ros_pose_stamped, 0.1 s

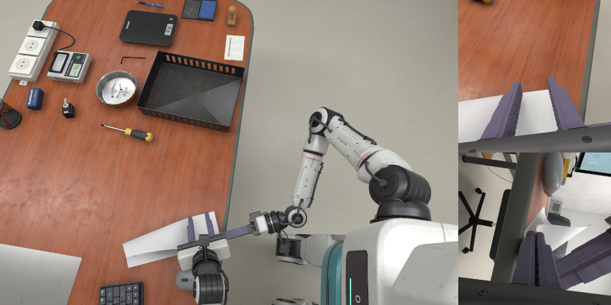R 438 -106 755, 91 38 -16, 14 6 99, 2. L 496 -153 808, 27 -65 -71, -92 -39 0, 40. Camera 396 -53 1683, 4 -35 -94, -99 -14 1
right_pose: {position: {x: 0.4377, y: -0.1059, z: 0.7548}, orientation: {x: 0.421, y: 0.633, z: 0.540, w: 0.361}}
right_gripper: {position: 0.0016}
left_pose: {position: {x: 0.4964, y: -0.1529, z: 0.8075}, orientation: {x: 0.768, y: -0.512, z: 0.320, w: 0.212}}
left_gripper: {position: 0.0398}

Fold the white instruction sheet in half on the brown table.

right_pose: {position: {x: 0.4373, y: -0.1058, z: 0.7500}, orientation: {x: 0.424, y: 0.638, z: 0.535, w: 0.357}}
right_gripper: {position: 0.0003}
left_pose: {position: {x: 0.5105, y: -0.1349, z: 0.8514}, orientation: {x: 0.768, y: -0.513, z: 0.318, w: 0.213}}
